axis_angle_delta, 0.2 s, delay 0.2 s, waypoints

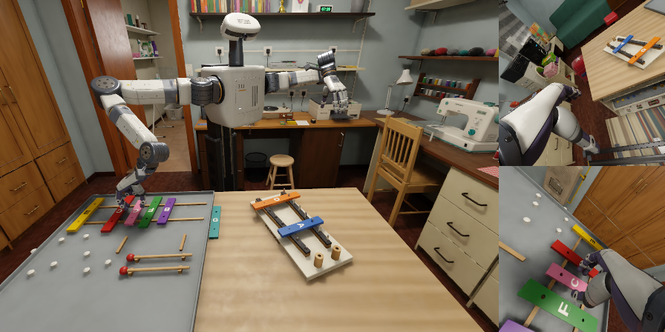R 174 -611 47, 0 0 -100, -62 -78 0, 38, tips 15 21 124, 24 73 125, 7 74 125, -10 40 66, -22 39 60. L 451 200 309, 0 0 -100, -88 48 0, 96, tips 15 12 123, 21 -106 124, 4 -106 125, -13 -107 122, -28 -104 102. Base. Camera 935 -762 533, -65 62 -45, 69 72 -1

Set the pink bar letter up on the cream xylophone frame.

right position: 0.0 0.0 -0.6; rotation: -0.86 -0.43 0.27 0.1; gripper: 3.8; thumb: 0.0 0.0 0.0; index: 0.0 0.0 0.0; middle: 0.0 0.0 0.0; ring: 0.0 0.0 0.0; little: 0.0 0.0 0.0
left position: 0.0 0.0 0.0
base: 0.0 0.0 0.0
